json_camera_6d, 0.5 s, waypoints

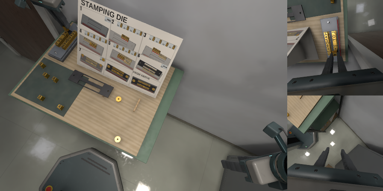R 290 215 501, -11 33 94, 98 -14 16, 50. L -377 -341 749, 6 27 96, -92 -35 15, 15. Base. Camera 717, 10 -34 -94
{"right": {"position": [0.290, 0.215, 0.501], "rotation": [-0.179, -0.933, 0.311, 0.978, -0.135, 0.158], "gripper": 0.050}, "left": {"position": [-0.377, -0.341, 0.749], "rotation": [-0.380, 0.897, -0.226, -0.923, -0.353, 0.152], "gripper": 0.015}, "base": [0.000, 0.000, 0.000]}

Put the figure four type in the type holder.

{"right": {"position": [0.290, 0.215, 0.500], "rotation": [-0.179, -0.933, 0.311, 0.978, -0.135, 0.159], "gripper": 0.050}, "left": {"position": [-0.377, -0.345, 0.754], "rotation": [-0.405, 0.888, -0.216, -0.912, -0.377, 0.162], "gripper": 0.000}, "base": [0.000, 0.000, -0.001]}
